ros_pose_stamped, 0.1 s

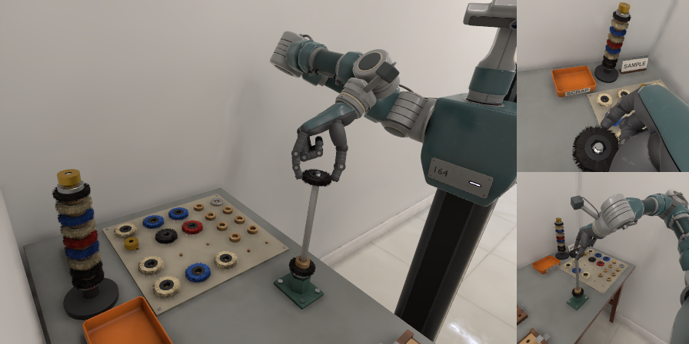R 473 -108 281, 27 33 -91, 77 -64 -1, 34, tips 15 13 124, 15 80 125, 6 45 63, -10 42 57, -22 41 52. Base. Camera 922 235 535, -60 -68 -43, -77 64 8
pose: {position: {x: 0.4732, y: -0.1076, z: 0.2811}, orientation: {x: -0.885, y: -0.412, z: -0.194, w: 0.095}}
gripper: {position: 0.0342}
thumb: {thumb_x: 0.0152, thumb_y: 0.0133, thumb_z: 0.1240}
index: {index_x: 0.0148, index_y: 0.0801, index_z: 0.1251}
middle: {middle_x: 0.0062, middle_y: 0.0450, middle_z: 0.0635}
ring: {ring_x: -0.0102, ring_y: 0.0422, ring_z: 0.0569}
little: {little_x: -0.0217, little_y: 0.0414, little_z: 0.0515}
base: {forward: 0.0000, left: 0.0000, turn_left: 0.000}

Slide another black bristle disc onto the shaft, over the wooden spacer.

pose: {position: {x: 0.4730, y: -0.1080, z: 0.2644}, orientation: {x: -0.885, y: -0.412, z: -0.194, w: 0.095}}
gripper: {position: 0.0191}
thumb: {thumb_x: 0.0155, thumb_y: 0.0221, thumb_z: 0.1233}
index: {index_x: 0.0155, index_y: 0.0734, index_z: 0.1245}
middle: {middle_x: 0.0062, middle_y: 0.0450, middle_z: 0.0634}
ring: {ring_x: -0.0106, ring_y: 0.0417, ring_z: 0.0574}
little: {little_x: -0.0211, little_y: 0.0406, little_z: 0.0522}
base: {forward: 0.0001, left: -0.0001, turn_left: 0.000}
